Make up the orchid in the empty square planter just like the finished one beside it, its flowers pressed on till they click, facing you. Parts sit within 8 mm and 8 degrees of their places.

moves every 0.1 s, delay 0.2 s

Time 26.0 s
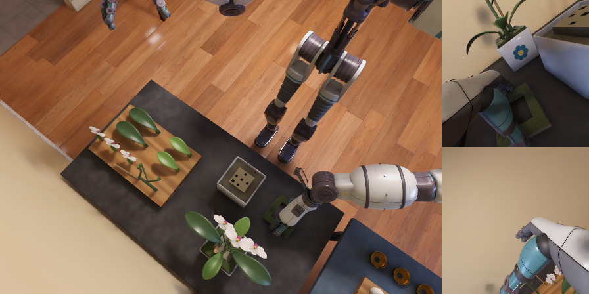C571 R443639388524524406404490473119t521486652i530630654m506630655e511722492 L563781271500600500564500576119t521514652i529372654m506373654e689684291

Lt500485504i500504502m500502501
Lt500485504i500508503m500505501
Li500509503m500506501
Lt500484503i500512503m500509500
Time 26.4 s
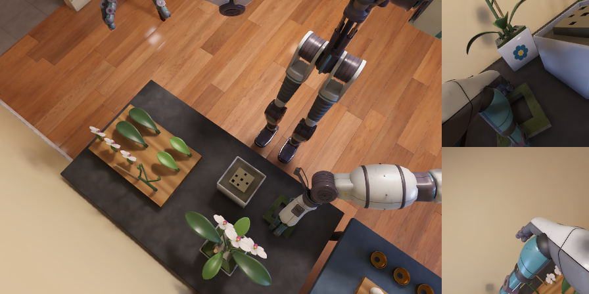C571 R443639388524524406404490473119t521486652i530630654m506630655e511722492 L563781272500600500564500576119t521512652i530370654m506371655e689684291

Lt500484504
Li500510503m500507500
L501496501
L500488501
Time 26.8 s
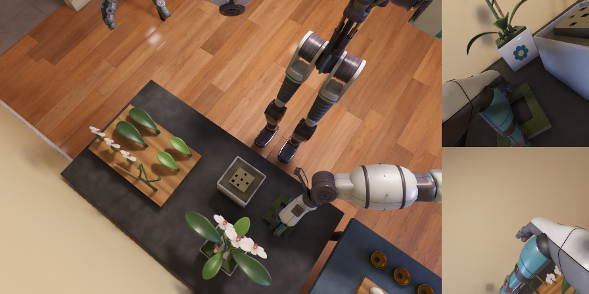C571 R443639388524524406404490473119t521486652i530630654m506630655e511722492 L563780271500600500564500576119t521515652i530373654m506374655e689684291

L497477501
L493469504e499489492
L489462508500499500500e496489491
L484457511i499507502e492491491
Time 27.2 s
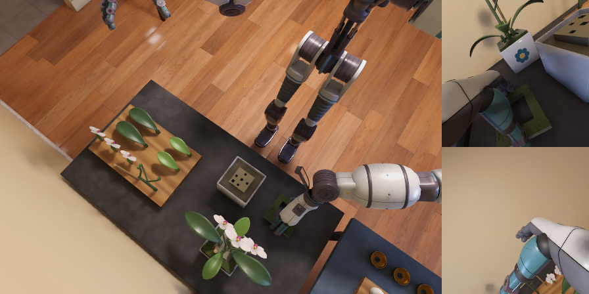C571 R443639388524524406404490473119t521486652i530630654m506630655e511722492 L563773272500600500564500576119t521514652i530373654m506374655e690681289

L480454513501499500500e487493491
L478456515501499499500e482495490
L475460518500498499500e476500491
L469465521e468505492
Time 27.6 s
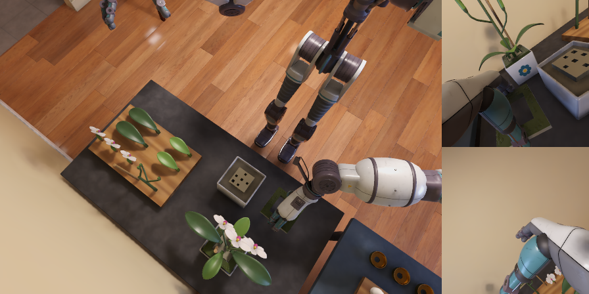C571 R443639388524524406404490473119t521486652i530630654m506630655e511722492 L555755277500600500563500577119t521514652i529373654m506374654e685678285

L464474526500499500500e460510493
L460483529500499500500e454514496
L458491529500499500500e450517500
L458497529500499500500e450518503
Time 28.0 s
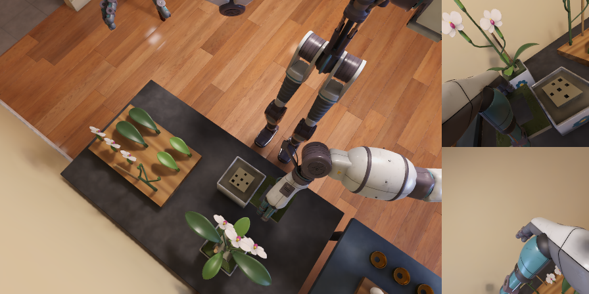C571 R443639388524524406404490473119t521486652i530630654m506630655e511722492 L542742287500600500561500579119t521514652i529373654m506374654e669682282

L462504527500499499500e454518506
L467507523e460516507
L476510517e472512507
L486515511e485510507
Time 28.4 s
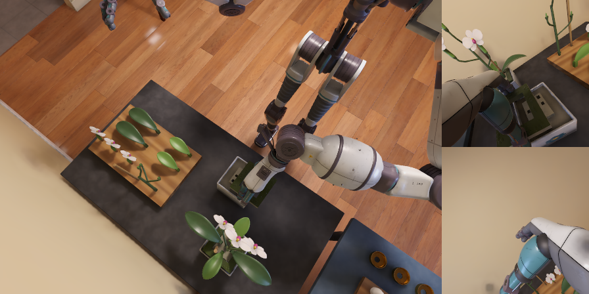C571 R443639388524524406404490473119t521486652i530630654m506630655e511722492 L524741299501600500560499580119t521514652i529373654m506374654e649689284

L494512505500499501500e494507505
hold
hold
hold
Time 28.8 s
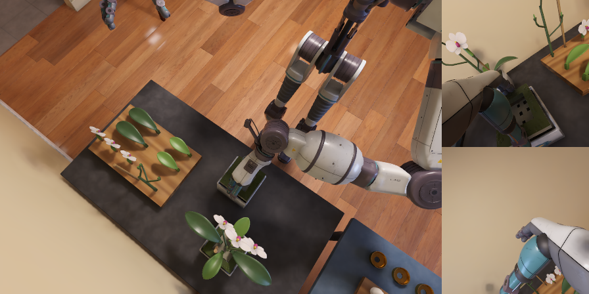C571 R443639388524524406404490473119t521486652i530630654m506630655e511722492 L519746303501600500559499580119t521514652i529373654m506374654e645692286

hold
L499502500500500501500
L499503499501501502500
L500504499502501503500
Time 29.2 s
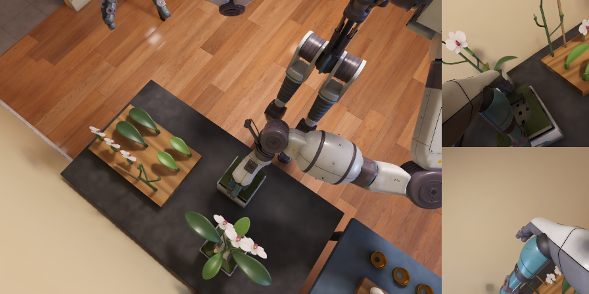C571 R443639388524524406404490473119t521486652i530630654m506630655e511722492 L519746303500600500560500580119t521514652i529373654m506374654e645692286

L501504499
L501505500
L500505499
L499505500
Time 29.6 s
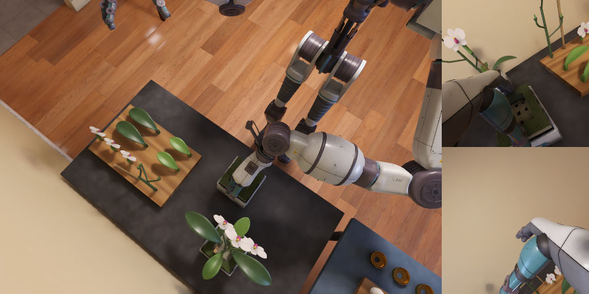C571 R444639388524524406404490473119t521486652i530630654m506630655e511722492 L519748303497600502560500580119t521514652i529373654m506374654e647693287

L499504500
L500504500
L500504500
L500504500
